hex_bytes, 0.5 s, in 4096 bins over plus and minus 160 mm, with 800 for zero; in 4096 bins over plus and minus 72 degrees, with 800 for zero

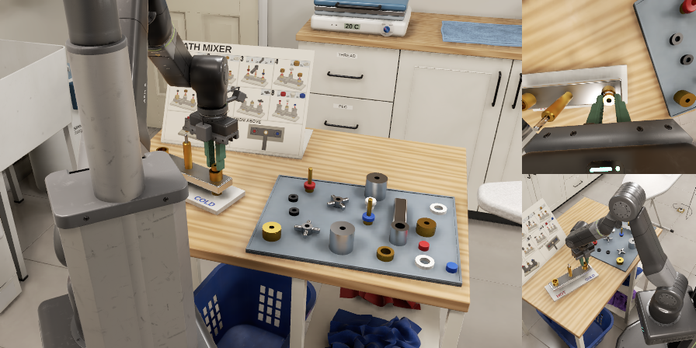R -110 637 1131, 0 100 -1, 80 0 -60, 19. Base. Camera 737, 0 51 86, 100 0 0

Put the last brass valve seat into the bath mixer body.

80180882C800800800EBF800800800
